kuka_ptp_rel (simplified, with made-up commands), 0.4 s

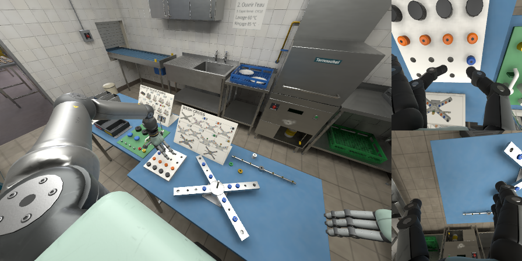R joints 139 62 -133 131 -78 17 62, 397 -322 336, 0 0 -100, 0 100 0, 126, tips 0 -75 145, 23 74 147, 0 74 147, -23 74 147. L joints 89 67 -123 79 -55 10 8, 476 524 88, 0 -8 -100, 10 99 -8, 33, tips 0 26 145, 23 -100 131, 0 -25 147, -23 -103 129. Torso joints 915. Base. Head 30 43. Camera 126 43 786, 63 37 -69, 50 -86 0

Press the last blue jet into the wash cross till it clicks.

R: PTP_REL {A1 0.05, A2 0.05, A3 0.01, A4 0.09, A5 -0.04, A6 0.00, A7 0.04}
L: PTP_REL {A1 -1.35, A2 -1.07, A3 -0.05, A4 -6.11, A5 0.34, A6 3.09, A7 -2.38}
L: GRIP(34.0)
